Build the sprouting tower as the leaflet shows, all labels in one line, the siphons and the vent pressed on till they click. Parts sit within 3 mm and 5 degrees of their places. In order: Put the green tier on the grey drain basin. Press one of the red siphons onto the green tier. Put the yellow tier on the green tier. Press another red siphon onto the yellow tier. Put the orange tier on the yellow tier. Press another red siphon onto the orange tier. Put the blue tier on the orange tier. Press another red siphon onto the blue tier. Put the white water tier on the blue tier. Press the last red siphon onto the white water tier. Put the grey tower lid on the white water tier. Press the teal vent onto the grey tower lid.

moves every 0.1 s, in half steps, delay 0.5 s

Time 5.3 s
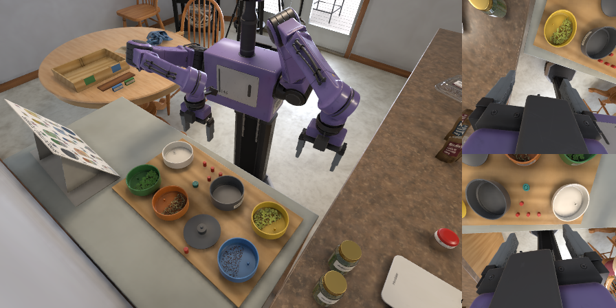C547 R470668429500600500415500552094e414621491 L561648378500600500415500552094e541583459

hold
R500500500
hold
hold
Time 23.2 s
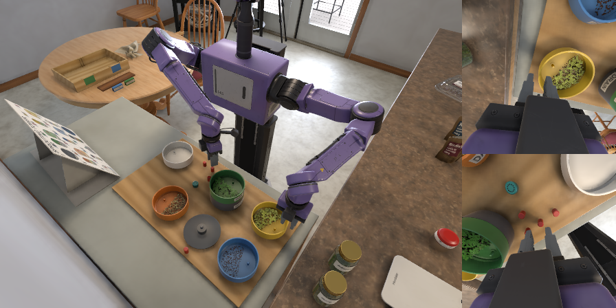C547 R486703426500600500459500591026e437610482 L553700358500600500418500557023e613635416

hold
R500512500
R498526501
R498540501
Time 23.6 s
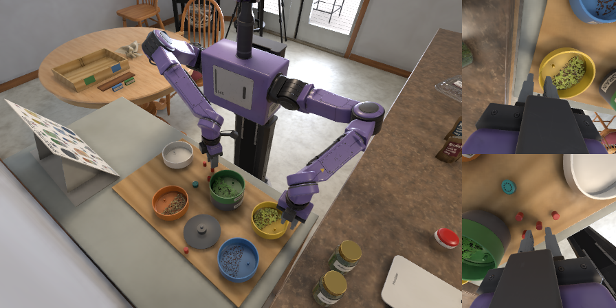C547 R486705426500600500457500590026e437610482 L553700358500600500418500557023e613635416

R498542501
R500538500
R500530500e501518490
R500518500
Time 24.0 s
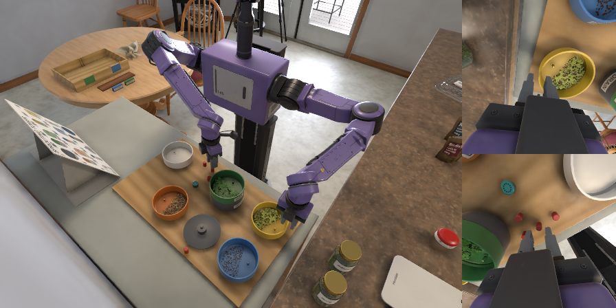C547 R486707426500600500457500590026e437611481 L553700358500600500418500557023e613635416

hold
hold
hold
hold
